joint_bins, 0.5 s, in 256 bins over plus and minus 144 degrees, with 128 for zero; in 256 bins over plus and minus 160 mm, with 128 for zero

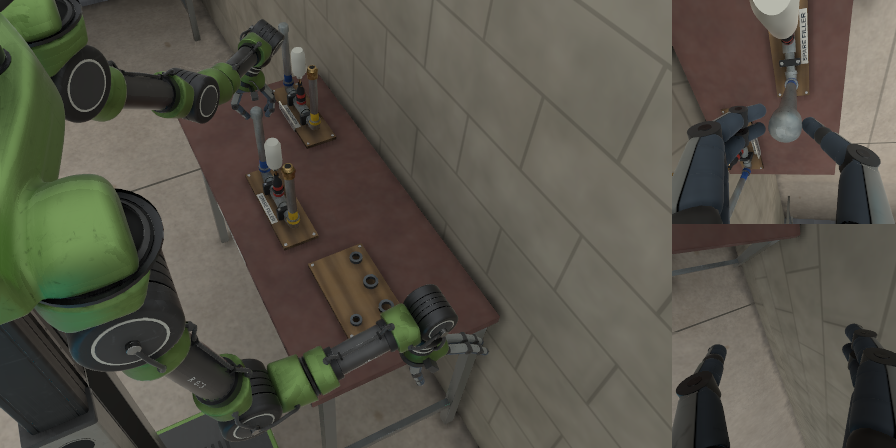R joints 0 8 92 0 -106 9, 582 -235 1007, 55 -11 -83, 82 -13 56, 126, tips 0 -75 146, 12 74 147, -12 74 147. L joints 42 43 41 -28 -105 -56, 499 649 1026, 9 -2 -100, -98 20 -9, 40, tips 0 29 145, 12 -28 147, -12 -28 147. Torso joints 830. Base. Camera 155 -636 2129, 26 58 -78, 90 -43 -1

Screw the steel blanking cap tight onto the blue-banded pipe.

128 128 128 128 128 128 255 128 128 128 128 128 128 128 128 128 132 133 118 157 127 180 80 128 128 128 128 128 128 128 128 128 128 128 128 128
